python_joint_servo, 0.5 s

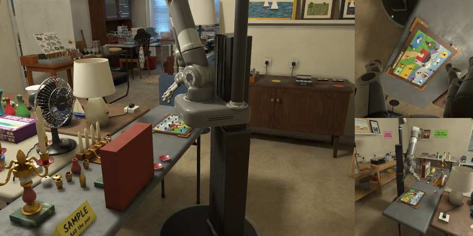R joints 60 22 -39 130 14 41 -121, 26 -398 195, 0 0 -100, 99 -11 0, 152, tips 0 -93 176, 30 124 157, 0 91 178, -30 125 157. Torso joints 779. Base. Camera 480 1321 722, -22 -92 -34, -97 24 -2
arm.servo_j([1.048, 0.383, -0.675, 2.266, 0.240, 0.713, -2.116])
arm.gripper.move(0.152)
arm.move_thumb(0.000, -0.093, 0.176)
arm.move_index(0.030, 0.124, 0.157)
arm.move_middle(0.000, 0.091, 0.178)
arm.move_ring(-0.030, 0.125, 0.157)
torso.move(0.779)
base.move(0.000, 0.000, 0.000)

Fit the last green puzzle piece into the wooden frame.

finish()
